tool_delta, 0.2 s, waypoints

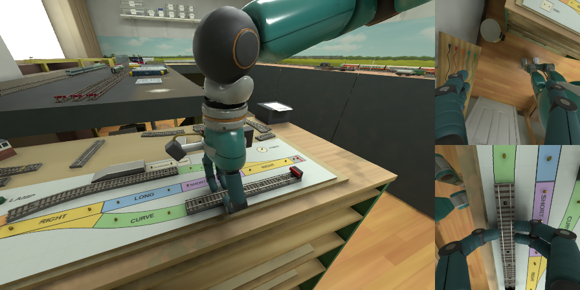R 10 228 210, 0 100 3, -35 -2 94, 20, tips 0 -20 130, 12 17 131, -12 17 132. L -388 -89 -228, 0 100 0, 79 0 61, 126, tips 0 75 145, 12 -74 147, -12 -74 147. Base. Head -43 30. Camera 253, 0 49 87, 100 0 0

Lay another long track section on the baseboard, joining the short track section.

R499500503500500500485t500510495i500493497m500492496 L500500500 B500500500 E501500
